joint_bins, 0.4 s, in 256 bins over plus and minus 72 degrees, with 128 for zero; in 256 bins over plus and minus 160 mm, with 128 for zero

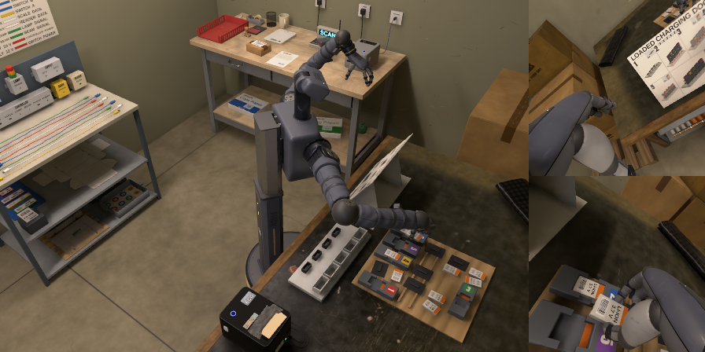R joints 52 104 -72 102 129 -46 -48, 384 -492 940, -7 11 -99, 86 50 -1, 19, tips 14 23 124, 15 69 125, 7 45 63, -10 43 56, -22 42 51. L joints 91 59 -38 109 107 -102 7, 420 250 1255, 0 0 -100, -65 76 0, 96, tips 15 12 123, 21 -106 124, 4 -106 125, -13 -107 122, -28 -104 102. Torso joints 693. Base. Camera -484 -1531 2362, 17 73 -66, 97 -26 -4

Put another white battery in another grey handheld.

128 124 130 130 126 124 125 10 128 128 128 128 128 128 128 128 128 128 128 128 128 128 128 128 128 128 128 128 128 128 255 128 128 128 128 128 128 128 128 128 128 128 128 128 128 128 128 128 128 128
